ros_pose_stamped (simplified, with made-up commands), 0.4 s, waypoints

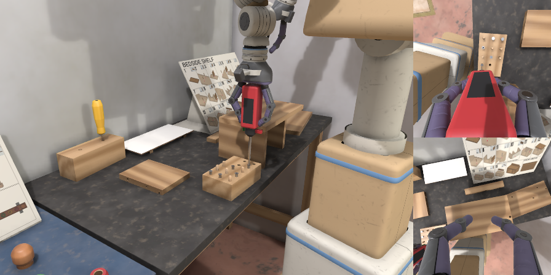R 404 -94 331, 37 0 -93, 0 -100 0, 34, tips 0 -26 146, 0 25 146. L 251 140 182, 0 1 -100, 95 31 0, 34, tips 0 26 144, 0 -25 146. Base. Camera -267 733 430, 71 -61 -36, -65 -76 0
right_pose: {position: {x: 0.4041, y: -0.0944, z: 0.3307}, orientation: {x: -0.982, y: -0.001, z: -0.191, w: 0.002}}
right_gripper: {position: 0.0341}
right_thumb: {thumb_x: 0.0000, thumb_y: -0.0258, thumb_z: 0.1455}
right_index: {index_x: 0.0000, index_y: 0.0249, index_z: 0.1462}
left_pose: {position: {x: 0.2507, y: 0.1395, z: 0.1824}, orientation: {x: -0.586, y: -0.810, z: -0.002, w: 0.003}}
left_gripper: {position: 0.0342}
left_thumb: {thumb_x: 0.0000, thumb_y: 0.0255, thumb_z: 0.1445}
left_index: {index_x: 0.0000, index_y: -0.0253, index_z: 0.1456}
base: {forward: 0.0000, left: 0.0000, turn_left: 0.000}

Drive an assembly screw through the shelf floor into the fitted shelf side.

right_pose: {position: {x: 0.4043, y: -0.0944, z: 0.3306}, orientation: {x: -0.982, y: -0.001, z: -0.191, w: 0.003}}
right_gripper: {position: 0.0339}
right_thumb: {thumb_x: 0.0000, thumb_y: -0.0259, thumb_z: 0.1455}
right_index: {index_x: 0.0000, index_y: 0.0253, index_z: 0.1461}
left_pose: {position: {x: 0.2509, y: 0.1400, z: 0.1823}, orientation: {x: -0.586, y: -0.810, z: -0.002, w: 0.003}}
left_gripper: {position: 0.0194}
left_thumb: {thumb_x: 0.0000, thumb_y: -0.0181, thumb_z: 0.1176}
left_index: {index_x: 0.0000, index_y: 0.0337, index_z: 0.0977}
